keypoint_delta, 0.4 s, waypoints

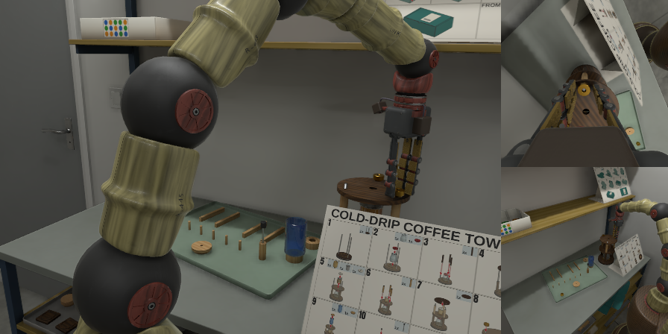R 339 284 841, 1 100 2, -85 2 -53, 37. Base. Camera 1397, 1 28 96, 100 -2 0

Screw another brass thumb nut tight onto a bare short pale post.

R501500500457499526542500473 B500500500
